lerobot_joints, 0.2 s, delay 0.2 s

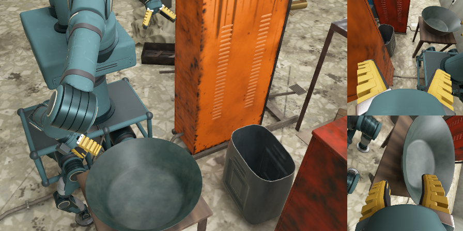R joints 113 83 -25 125 112 85 -109, -57 -308 590, 53 -35 -77, 43 -67 61, 62. L joints 40 56 26 127 22 15 41, 396 79 760, -2 -76 -65, -100 6 -3, 87. Torso joints 58. Camera -170 -1120 1490, 34 64 -69, 89 -46 0
{"right_j1.pos": 113.4, "right_j2.pos": 82.6, "right_j3.pos": -24.7, "right_j4.pos": 125.3, "right_j5.pos": 111.6, "right_j6.pos": 85.4, "right_j7.pos": -109.0, "right_grip.pos": 71, "left_j1.pos": 40.5, "left_j2.pos": 56.5, "left_j3.pos": 25.6, "left_j4.pos": 126.5, "left_j5.pos": 22.3, "left_j6.pos": 14.5, "left_j7.pos": 40.6, "left_grip.pos": 100, "t1.pos": 58.3}

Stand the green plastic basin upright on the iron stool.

{"right_j1.pos": 115.8, "right_j2.pos": 83.0, "right_j3.pos": -28.6, "right_j4.pos": 127.1, "right_j5.pos": 107.4, "right_j6.pos": 88.7, "right_j7.pos": -111.3, "right_grip.pos": 69, "left_j1.pos": 40.5, "left_j2.pos": 56.4, "left_j3.pos": 25.6, "left_j4.pos": 126.6, "left_j5.pos": 22.3, "left_j6.pos": 14.5, "left_j7.pos": 40.6, "left_grip.pos": 100, "t1.pos": 58.3}
